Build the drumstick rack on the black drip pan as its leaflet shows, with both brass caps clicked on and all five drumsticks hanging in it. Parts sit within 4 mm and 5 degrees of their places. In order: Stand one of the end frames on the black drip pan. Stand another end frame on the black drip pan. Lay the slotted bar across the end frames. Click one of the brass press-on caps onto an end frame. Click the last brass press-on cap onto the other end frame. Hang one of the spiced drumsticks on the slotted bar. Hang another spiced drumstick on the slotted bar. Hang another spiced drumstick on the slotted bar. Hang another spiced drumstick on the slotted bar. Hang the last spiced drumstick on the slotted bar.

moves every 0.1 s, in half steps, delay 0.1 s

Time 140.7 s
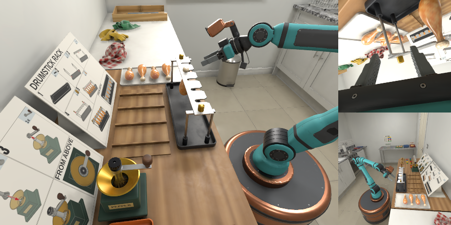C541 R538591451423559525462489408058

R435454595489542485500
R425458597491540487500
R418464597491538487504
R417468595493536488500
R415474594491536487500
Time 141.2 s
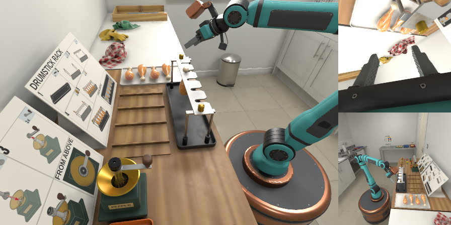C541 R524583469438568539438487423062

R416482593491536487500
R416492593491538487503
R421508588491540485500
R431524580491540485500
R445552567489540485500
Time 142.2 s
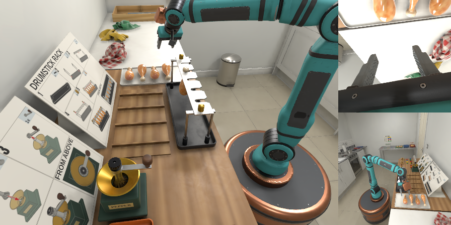C541 R497604499483584551404496474065

R505596505494524492500
R503570505495518495500
R502538500497510495500
R502514500
hold
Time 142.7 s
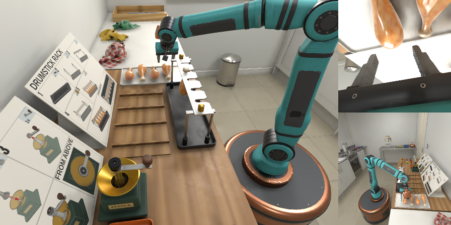C541 R498619500493587550401500486065

hold
hold
hold
R503496497
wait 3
R505522487
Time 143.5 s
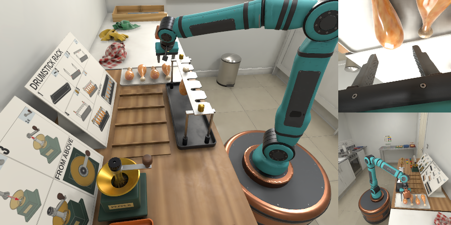C541 R498619500493587550401500486065

R506546477500500500495
R507558471
R504550474
R504530483
hold
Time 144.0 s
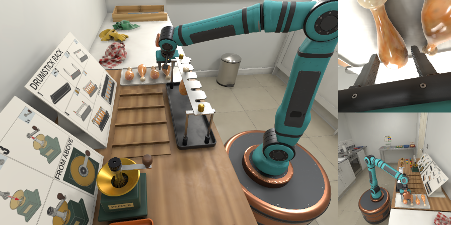C541 R498629495493587550401500486060

hold
R504498499500500502492
hold
R502496499500500500492
R502496499
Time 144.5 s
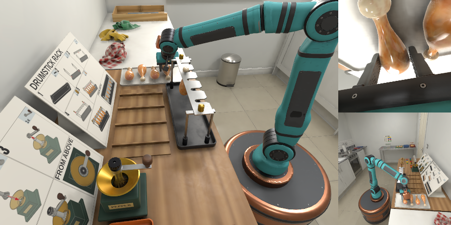C541 R499630495493587549401500486046

R502496499500500500492
hold
R502496499
hold
R502496499500500500492
R502496499
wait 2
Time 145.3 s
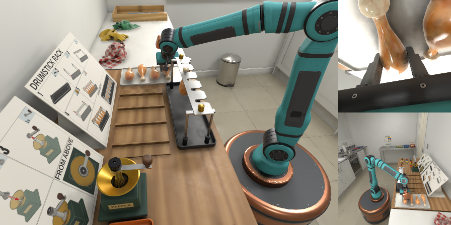C541 R499630495493587549401500486044

R501470513
R501440521498502501500
R505402512492508506500
R513382491485516513500
R519372464477520517500
R525374450470524520500
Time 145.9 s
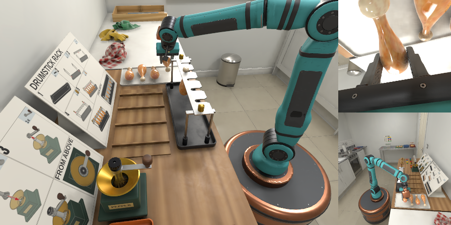C541 R499614496492589545400495492044

R525380440468526521500
R526382434466526521500
R530392427466526521500
R534404420466526521500
R538420411468526521500
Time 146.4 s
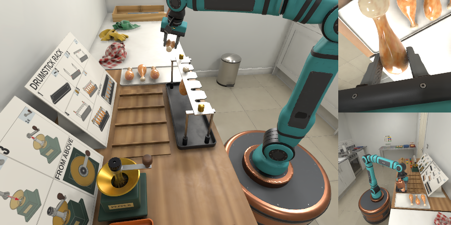C541 R505589482484596524403480514044

R540432403468526521500
R544446396466526521500
R548456390466526522500
R551466385466526522500
R554474381466526522500
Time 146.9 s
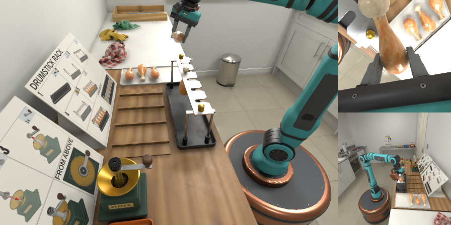C541 R514576461472596505412472539044

R555486378466526521500
R555494376466528521500
R553502377466528521500
R552510381466526522500
R550522389466526522500
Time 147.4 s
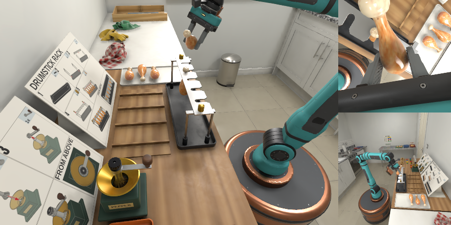C541 R526574434456589490428472563044

R546534396466526522500
R542546403466526521500
R538558411466526521500
R536572420466526521500
R532586430468526523500
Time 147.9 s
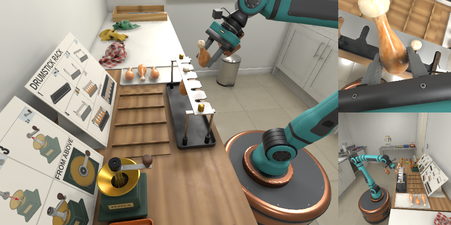C541 R535583412439577479446480582044

R528600437468526523500
R524610442468526523500
R524612446466526521500
R520608451469524519500
R501582463478518513500
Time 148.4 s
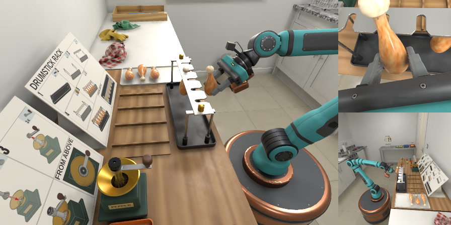C541 R540604399423559476466495594044

R483552475487512509500
R478524488
R487510495498502501500
hold
hold
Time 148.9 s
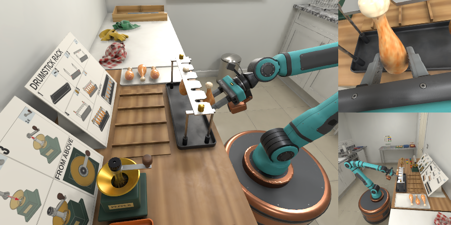C541 R538614395419553477473501596044

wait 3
R500500502
hold
R498500501
hold
hold
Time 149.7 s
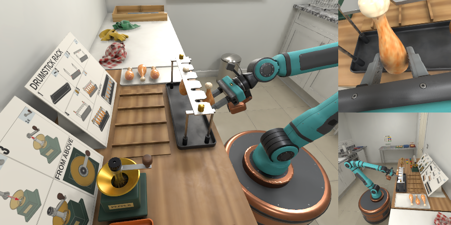C541 R538614395419553477473501596044

hold
R484498498498500500500
R464498495
R450500494
R448502493
R456500495500500502500
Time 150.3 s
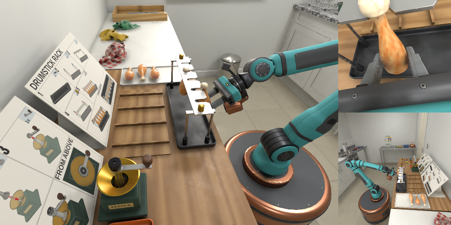C541 R532614394419553477473502596044

R462498497
R472500497
R480504497
R488504499
R496502501
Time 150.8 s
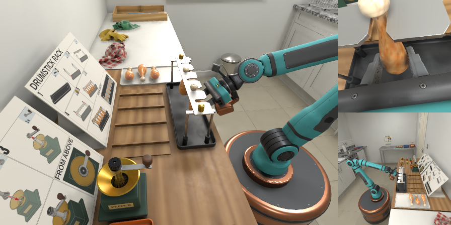C541 R524615393418553476473502596044

hold
hold
hold
R500500500500502500510
hold
hold
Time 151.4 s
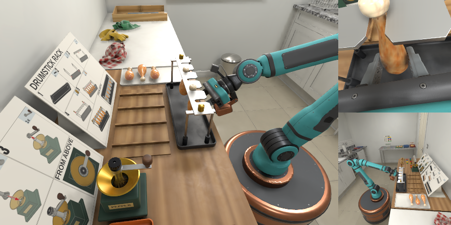C541 R524615393418553477474502596054

hold
R506498501
R521496505
R542494512
R564492518
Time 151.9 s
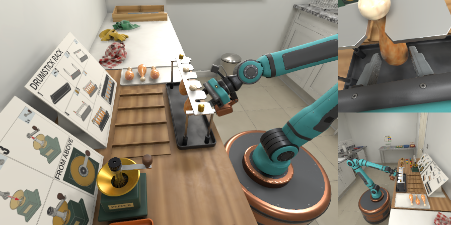C541 R525615393418553477474501597054

R571490520
R566492518
R550494514
R529496509
hold
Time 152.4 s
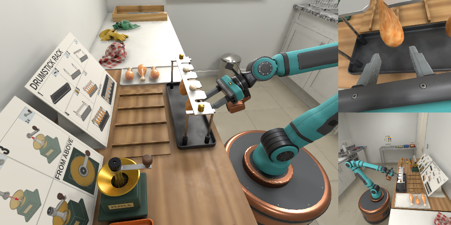C541 R538614397418552477474501597054

hold
hold
hold
hold
hold
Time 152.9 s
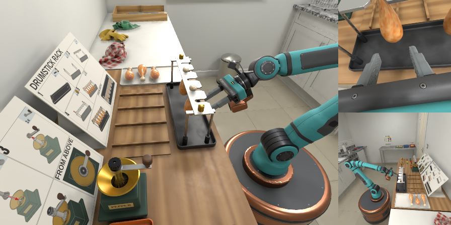C541 R539614397418553477474501597054

hold
hold
R517480514502492499500
R534458529505482497500
R550438539507476496500
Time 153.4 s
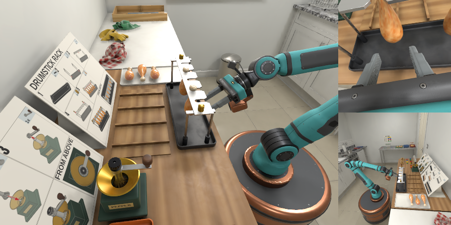C541 R541612398419553476472501596054

R554432542508474494500
R553432544508472494500
R547436551508472494500
R540440553508470494500
R533442560510470494500
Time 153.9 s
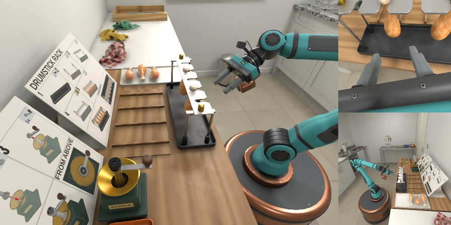C541 R551599407426558464455497589054

R524444570510466494500
R515448582512464493503
R497454596513460491500
R480462608513458491503
R461476616513456491500
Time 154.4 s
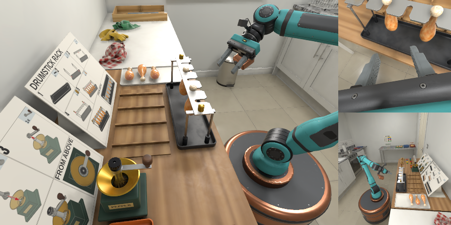C541 R556587422440564453434493575057

R446488619513458491500
R433502613513460491500
R424510609510462492504
R417518601510464492500
R413524596510464494500
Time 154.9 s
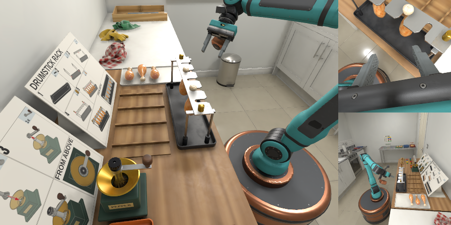C541 R542585449463573443412492547064

R411532587510466494500
R406540580510466494500
R402548571510468494500
R399554560512468495503
R398560547510470494500
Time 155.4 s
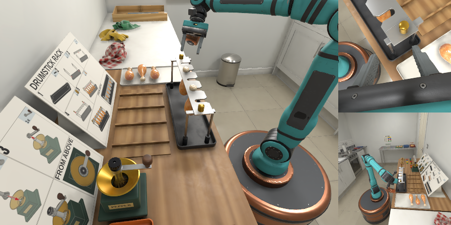C541 R521594467482579441403494522064

R398566539510470494500
R397570534509472496500
R398572531509472496500
R400570529509474496500
R405566526507476496500
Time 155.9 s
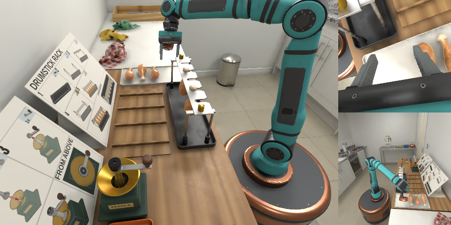C541 R500607475497583445400497501067

R421556522507480498500
R440540516504486499500
R467520508504492499500
R489508503
hold
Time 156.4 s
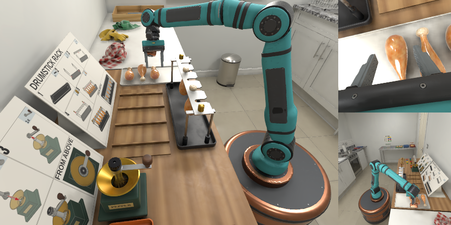C541 R484619480507586449401500486067

hold
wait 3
R502496499
R503494497
hold
hold
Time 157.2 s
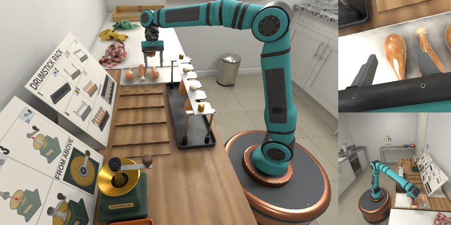C541 R483619480507586449401500486067

hold
R504522491500500502497
R506544483
R508558477500500500496
R505550479
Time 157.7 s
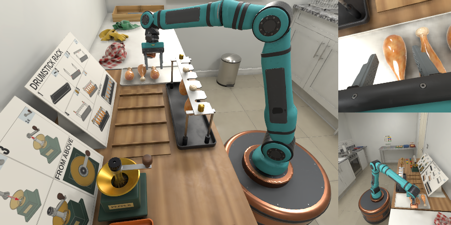C541 R484624478507586449401500486060

R505530487
hold
hold
R502498499500500500492
hold
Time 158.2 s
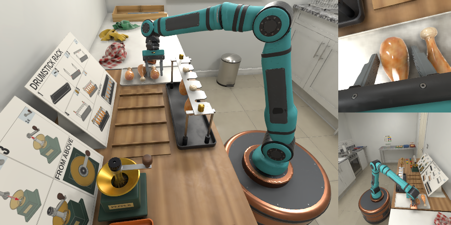C541 R484630476507586449401500486052

R502498499500500500492
hold
R502496500500500502492
hold
hold
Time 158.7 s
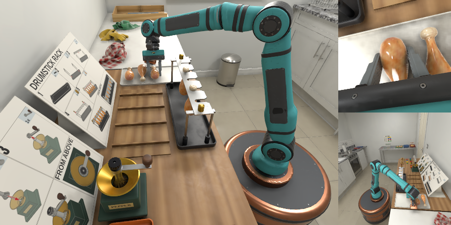C541 R484630476507586449401500486045

R502496499
R502496499500500500492
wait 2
R504468499
R513442497503496503500
R545434494510490511500
R577450490518484521500
